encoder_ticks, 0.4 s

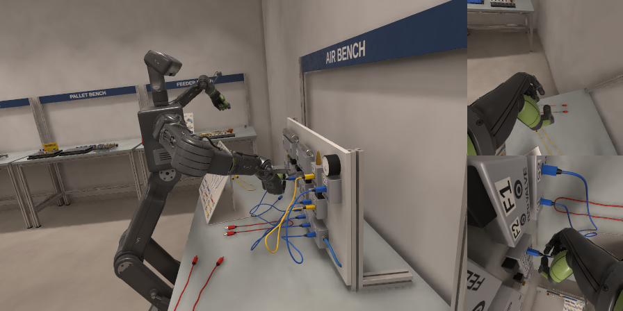R joints 56 84 -82 121 90 -21 162, 445 -239 169, 69 73 -5, -6 -1 -100, 0, tips 18 36 106, 18 57 108, 6 43 75, -10 40 66, -21 39 59. L joints 109 93 -74 120 -102 95 -61, 407 442 411, 56 -40 -73, -21 -92 34, 14, tips 17 -27 106, 18 -67 108, 6 -43 74, -9 -41 66, -22 -39 60. Torso joints 460. Base. Camera 49 -1209 554, 20 95 -25, 97 -23 -11
2680,3001,1116,3430,3067,1814,3888,0,18,36,106,18,57,108,6,43,75,-10,40,66,-21,39,59,3294,3103,1206,3408,889,3131,1354,14,17,-27,106,18,-67,108,6,-43,74,-9,-41,66,-22,-39,60,460,0,0,2048

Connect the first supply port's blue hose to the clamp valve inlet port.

2684,2987,1123,3406,3095,1803,3863,0,18,37,107,19,58,108,6,43,74,-10,40,66,-21,39,60,3293,3102,1206,3407,889,3130,1354,13,18,-27,107,18,-67,108,6,-43,74,-9,-41,66,-21,-39,60,460,0,0,2048
